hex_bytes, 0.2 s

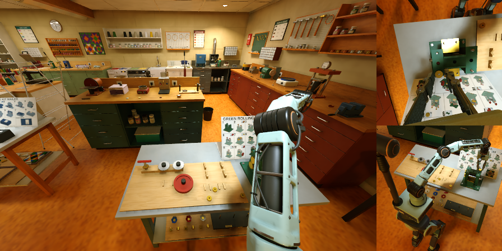R 500 477 540, 0 100 0, -97 0 -24, 32. Base. Camera 678, 0 54 84, 100 0 0

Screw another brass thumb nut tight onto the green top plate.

85289E73480380066CBC6800800800
